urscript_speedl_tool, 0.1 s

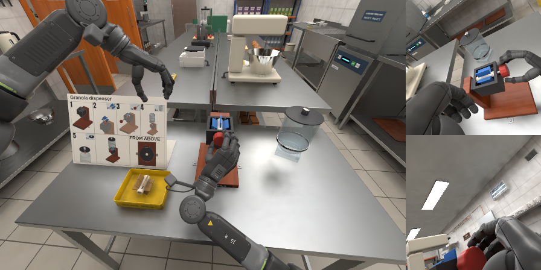R 51 351 408, 8 0 100, 71 -71 -6, 45, tips 11 17 124, 23 76 126, 4 77 126, -12 71 122, -27 72 109. L -139 215 444, 0 100 0, -95 0 -33, 46, tips 15 -16 124, 21 -77 125, 4 -77 125, -13 -78 121, -27 -80 109. Base. Head 5 34. Camera 561, 0 63 77, 100 1 0

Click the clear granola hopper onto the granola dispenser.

speedl(in_tool([-0.007, 0.007, -0.077, 0.01, -0.01, 0.04]), a=5) # right
rq_move(71) # right
set_thumb([0.005, -0.044, 0.005]) # right
set_index([-0.001, 0.051, 0.000]) # right
set_middle([0.000, 0.054, 0.001]) # right
set_ring([0.000, 0.049, 0.001]) # right
set_little([0.000, 0.041, -0.004]) # right
speedl(in_tool([0.000, 0.000, 0.000, 0.00, 0.00, 0.00]), a=5) # left
rq_move(132) # left
set_thumb([0.000, 0.000, 0.000]) # left
set_index([0.000, 0.000, 0.000]) # left
set_middle([0.000, 0.000, 0.000]) # left
set_ring([0.000, 0.000, 0.000]) # left
set_little([0.000, 0.000, 0.000]) # left
set_base([0.000, 0.000, 0.00])
set_head([0.00, 0.00])
